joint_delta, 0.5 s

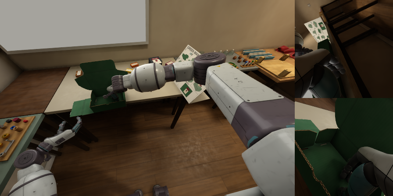R joints 99 20 -103 97 43 -54 65, 696 146 23, -1 0 -100, 87 50 0, 22, tips 21 37 153, 30 78 154, 5 79 154. L joints 5 15 32 103 97 -60 -162, 579 461 -24, 98 9 -16, -9 100 1, 77, tips 22 -8 154, 30 -107 155, 6 -105 155. Torso joints 503. Base. Head -10 50. Camera 173 -14 618, 63 -11 -77, -17 -98 0

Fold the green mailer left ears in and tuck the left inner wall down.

R493499497495487504505502t501500500i500501500m500501500 L532546484500496496670469t500483500i500516500m500515500 B500500500
